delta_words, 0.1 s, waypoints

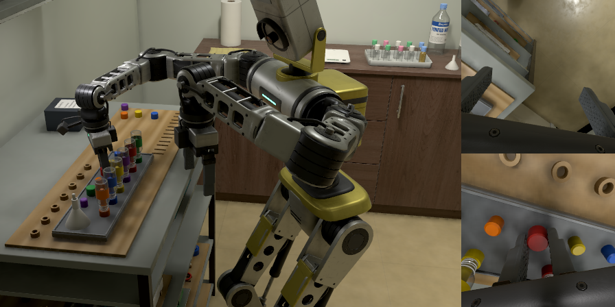R -329 690 1288, 8 100 3, -38 0 92, 24. L -61 547 991, 0 100 0, 39 0 -92, 110. Base. Camera 1607, 0 45 90, 100 -1 0

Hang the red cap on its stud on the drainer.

R right 0 tipright 1 open 10 L right 1 B500500501
